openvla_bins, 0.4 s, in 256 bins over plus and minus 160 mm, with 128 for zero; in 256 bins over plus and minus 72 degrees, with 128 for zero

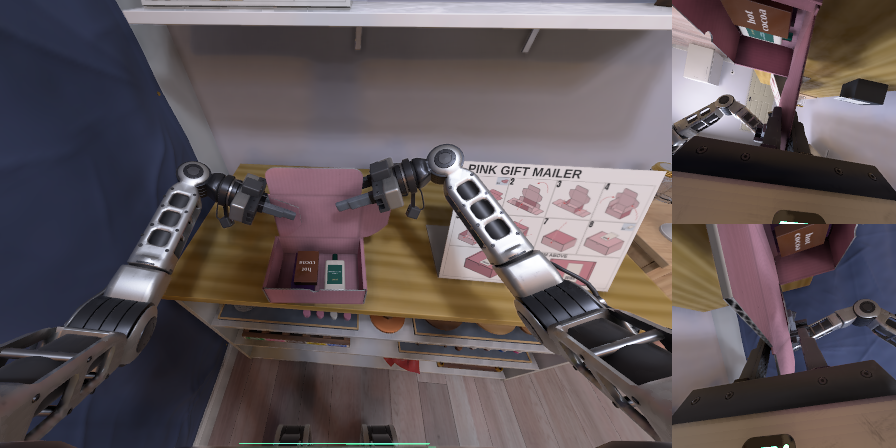R 14 -57 492, -91 26 33, -4 73 -68, 40. L -106 -28 528, 91 31 26, 5 -73 68, 9. Base. Head 0 48. Camera 1345, 0 -67 -74

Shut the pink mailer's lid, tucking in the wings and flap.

186 146 142 128 130 130 93 128 128 128 128 128 128 0 128 128 128 128 128
